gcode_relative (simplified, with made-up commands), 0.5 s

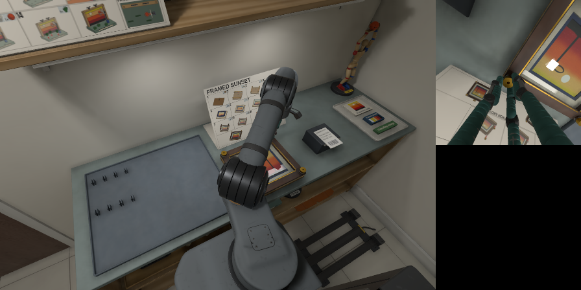R 533 -412 61, 0 0 -100, -97 25 0, 24. Base. Head -26 50. Camera 9 135 823, 58 -28 -77, -43 -90 0

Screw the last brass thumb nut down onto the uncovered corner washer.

G91 G1 X-0.4 Y-0.3 Z-3.9 A0.1 B0.0 C-17.1 S15.8
